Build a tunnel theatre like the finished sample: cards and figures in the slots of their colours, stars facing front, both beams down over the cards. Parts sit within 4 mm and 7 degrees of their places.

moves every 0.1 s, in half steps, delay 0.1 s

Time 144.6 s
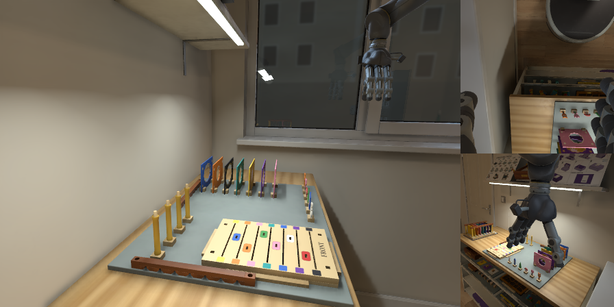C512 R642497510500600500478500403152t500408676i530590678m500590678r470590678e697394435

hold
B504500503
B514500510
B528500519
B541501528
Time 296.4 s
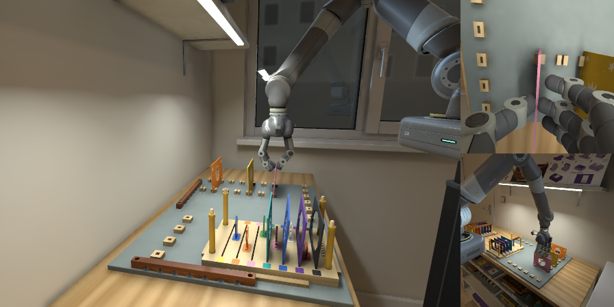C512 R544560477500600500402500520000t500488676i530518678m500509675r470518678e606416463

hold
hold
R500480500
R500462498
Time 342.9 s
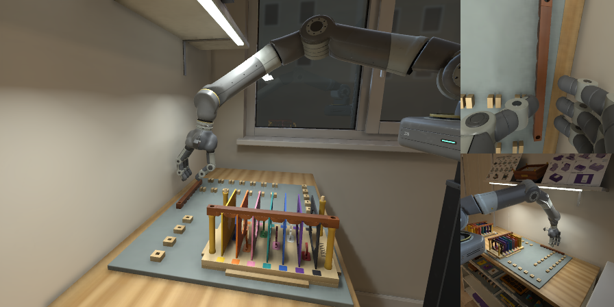C512 R470570474482598503403481515022t500492673i530537678m500537678r470538678e568455459

hold
hold
R500516500
R500532500
R500542500
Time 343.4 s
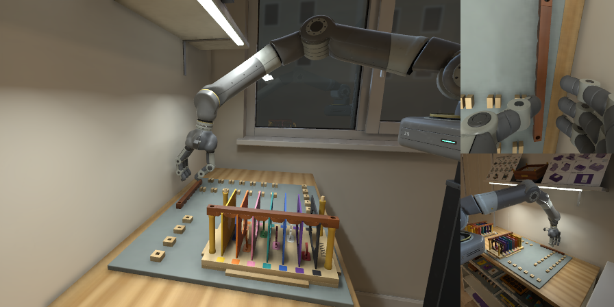C512 R470573474482598503403482515022t500493673i530538679m500538678r470539678e567457459

R500540500
R502538500
R500530500
R500518500
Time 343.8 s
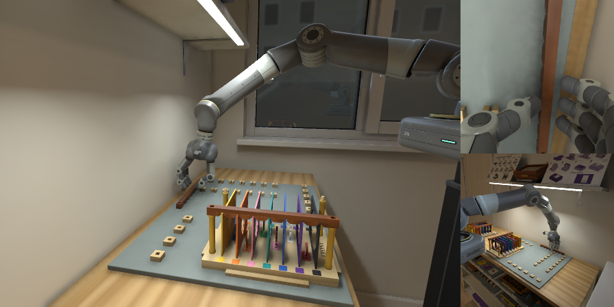C512 R470581474482598503403482515022t500493673i530538679m500538678r470539678e566463459

hold
hold
hold
Ri500493502m500494502r500493501
Rr500493502
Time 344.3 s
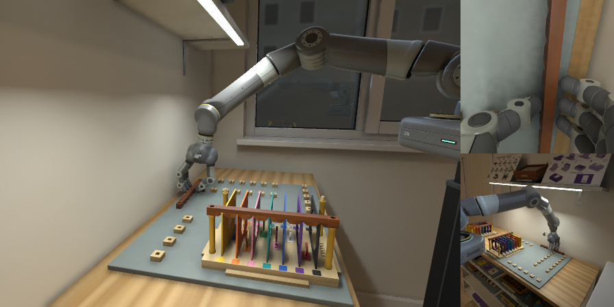C512 R470583474482598503403481515022t500493673i530538679m500538678r470539679e565463459

Ri500492501m500493502r500493502
Ri500490499m500491500r500491500
Ri500489499m500490499r500490499
Ri500489499m500489499r500489499
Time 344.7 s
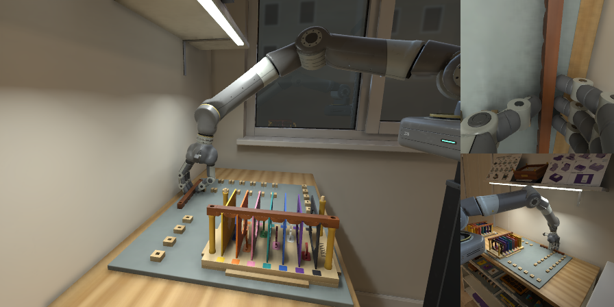C512 R470583474482598503403481515013t500493673i530528680m500529680r470529680e565463459

Rt500502498i500489498m500489498r500489498
R502502498t500504498i500488497m500488498r500488497
Rt500506497m500488497r500488497
Rt500509497
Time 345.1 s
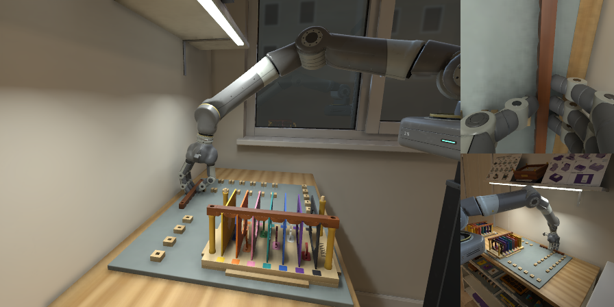C512 R470582474482598503403481515011t500489674i530523680m500523680r470524680e566462459

Rt500513496
hold
R500500500
R500484500e505494507
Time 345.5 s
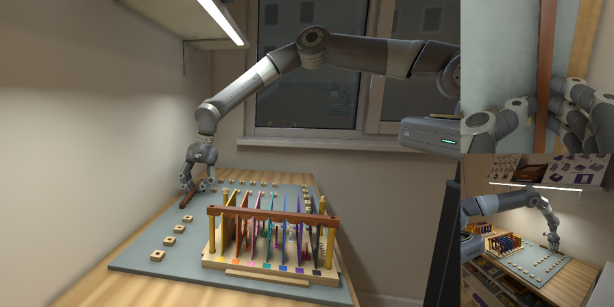C512 R470582474482598503403481515010t500489675i530523680m500523680r470523680e566462459

R500460500
R502428500
R503408496
R510402485
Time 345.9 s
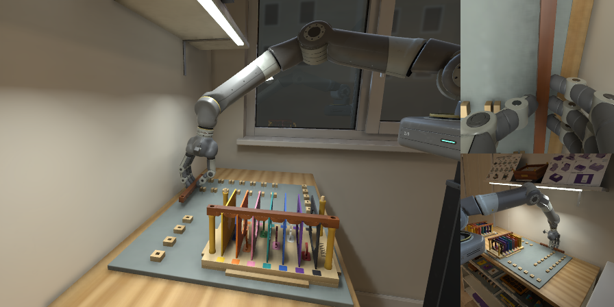C512 R470571474481598503403481515011t500489675i530523680m500523680r470523680e569453459

R520408473
R533424457
R541444448500504498500
R535468455498518498500
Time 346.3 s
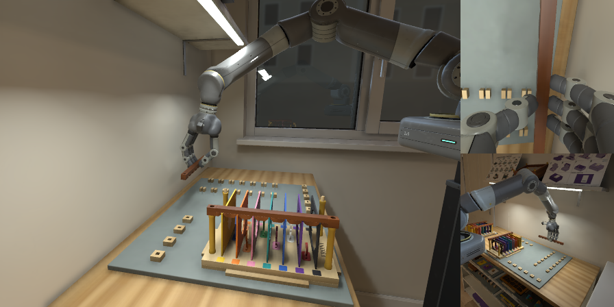C512 R475553467481598503403481516011t500489676i530523680m500523680r470523680e576436455

R525486467498530498500e509468479
R520496475498534498500
R520496473498536498500
R526496466500536500500
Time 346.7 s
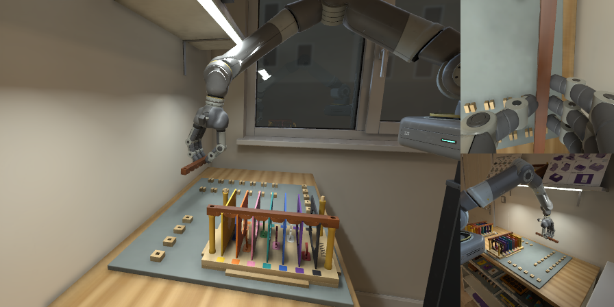C512 R482550459484598507410482540011t500489676i530523680m500523680r470523680e577430450

R533498455500536500500
R541498446498536498500
R546498440498536498500
R550500437500538498500
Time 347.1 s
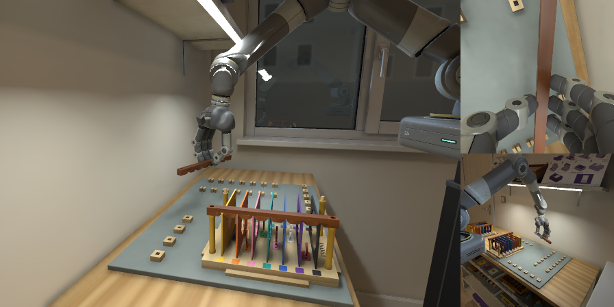C512 R489549449486598510422483561011t500489676i530523680m500523680r470523680e579422440

R551500435500538500500
R551500435500538500500
R550500437498538498500
R549500435498538498500e510478459
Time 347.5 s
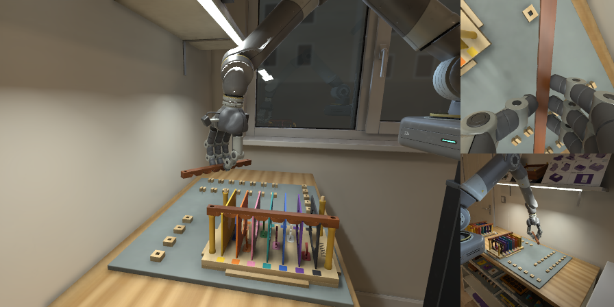C512 R500550435489598514443483580011t500489676i530523680m500523680r470523680e582415428

R548500437500538498500e512480459
R550500437500536498500
R551498435498536498500
R549498435498538500500
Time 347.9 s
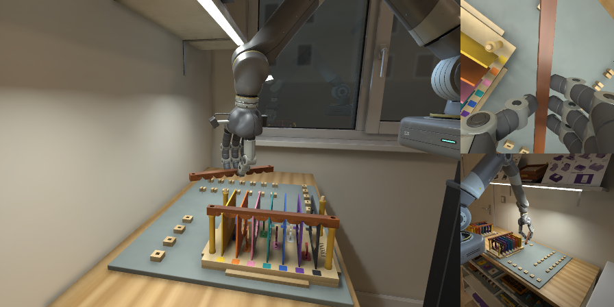C512 R511550421494599516468483593011t500489676i530523680m500523680r470523680e585411419

R549500435500538500500
R548500437500538498500
R548500437498538498500
R546500440498536498500
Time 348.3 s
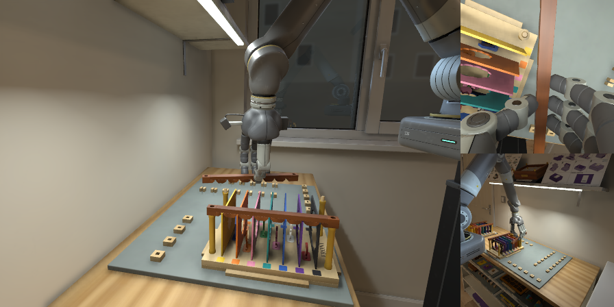C512 R522549407499599516496484599011t500489676i530523680m500523680r470523680e588407410

R541500448500532500500
R530500462500524500500
R518500476498516498500
R512504488498508498500
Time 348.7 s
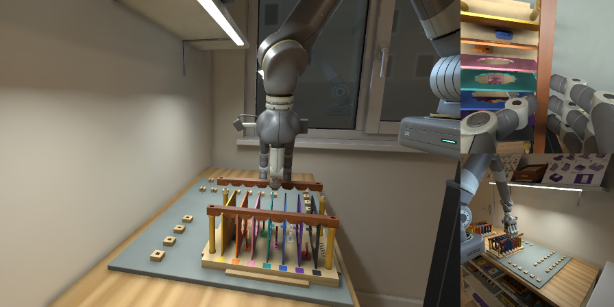C512 R530549397503599516518484597011t500489676i530523680m500523680r470523680e590406405

R505506493
R503504496
hold
hold
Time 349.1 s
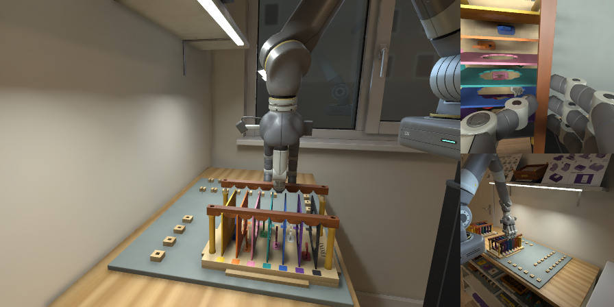C512 R532550395504599515520485597011t500489676i530523680m500523680r470523680e589406404

R500500500
hold
R500502500495502503500
R499504504491502505500
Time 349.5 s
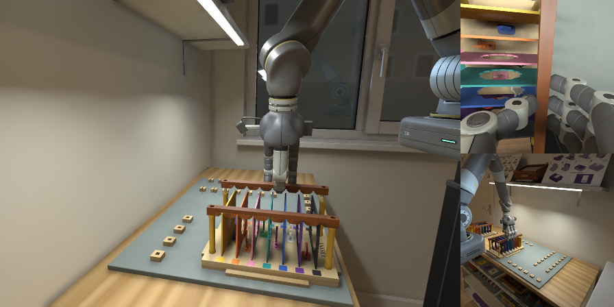C512 R531551395503599514520486597011t500489676i530523680m500523680r470523680e590406405

R501504504
R502506502
R500508498
R500510498
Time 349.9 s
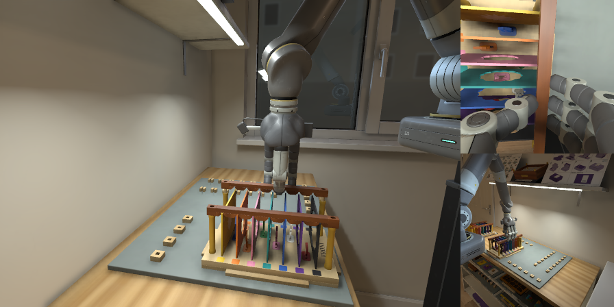C512 R532552396502599511521489597011t500489676i530523680m500523680r470523680e589406406

R500510500
R500510500e493504509
R500508500e493504509
R500508502e495504503
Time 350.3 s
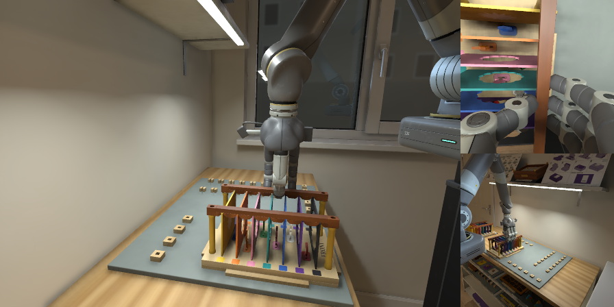C512 R531555396502599511521489597011t500489676i530523680m500523680r470523680e588407407

Re498502500
hold
hold
hold
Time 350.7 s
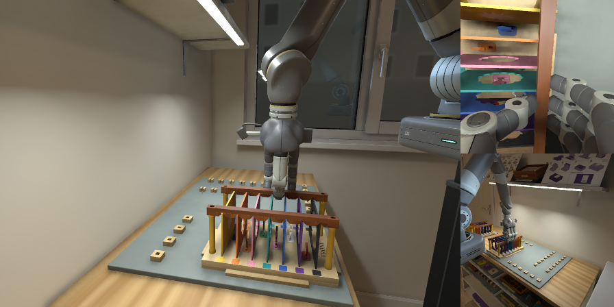C512 R531555396502599511521489597010t500489675i530523680m500523680r470523680e587408407

Rt500495500i500509500m500509500r500509500
Rt500491500i500508500m500508500r500508500
Rt500489500i500507499m500507499r500507499
Rt500492500i500507499m500507499r500507499
Rt500499500i500503499m500503499r500503499
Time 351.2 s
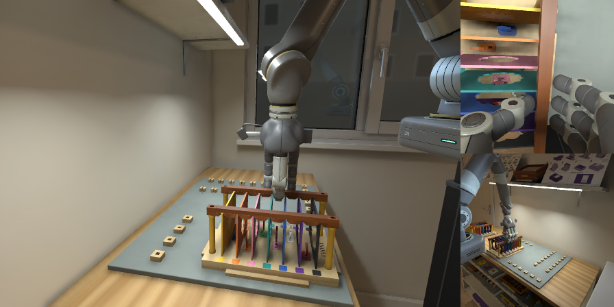C512 R531555396502599511521489597026t500481675i530530680m500530680r470530680e587408407

Rt500503500
Ri500500499m500500499r500499499
hold
Rr500500499
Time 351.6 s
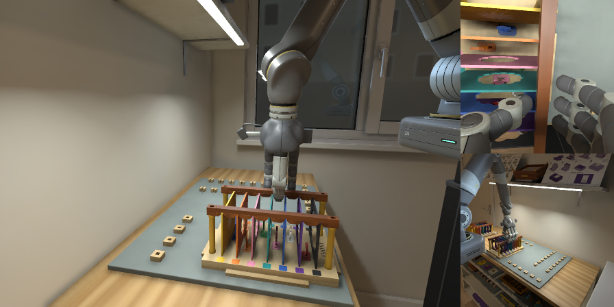C512 R531555396502599511521489597027t500483675i530532678m500533678r470532678e587408407

hold
hold
R500482500
R502460500
R508440499498500500500
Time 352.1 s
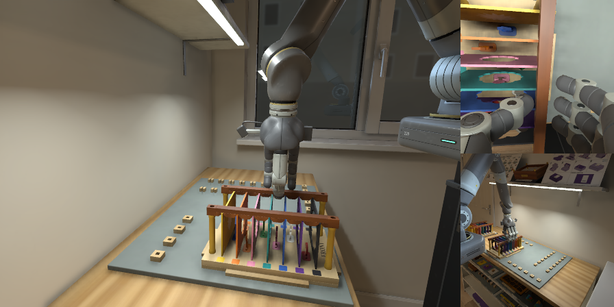C512 R532549396502599511521489597026t500483675i530533678m500533678r470533678e590406407

R515430496496500499500
R529432496490500500500
R541440494486500502500
R539454496486498502500
